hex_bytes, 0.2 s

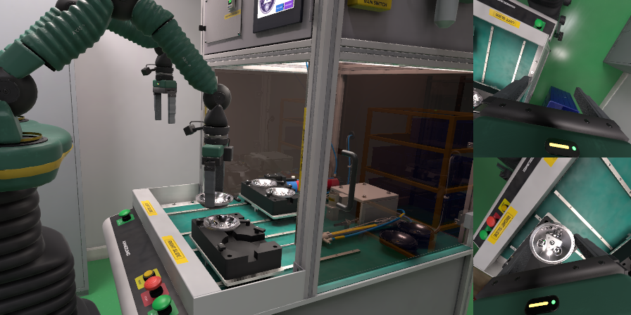R -49 301 883, 0 100 0, 16 0 99, 102. L -270 144 1304, 0 100 0, -59 0 81, 110. Base. Camera 460, 1 21 98, 100 -3 0

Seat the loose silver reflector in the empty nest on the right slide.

6886228038008008001CF8017FB7FF800800800000800800800
